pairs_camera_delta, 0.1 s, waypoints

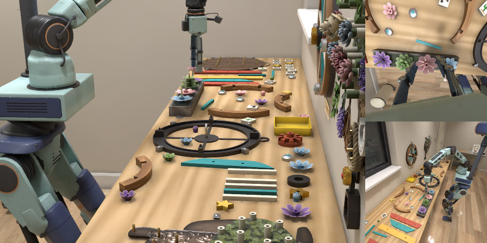R 52 -210 2128, 2 96 28, 20 27 -94, 61. Base. Camera 1368, -3 -96 -29

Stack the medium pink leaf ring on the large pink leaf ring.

position x=+2 y=-2 z=+4 rotation rx=+0.3 ry=+0.3 rz=-0.4 grip=-2 | base forward=+0 left=+0 turn_left=+0.0
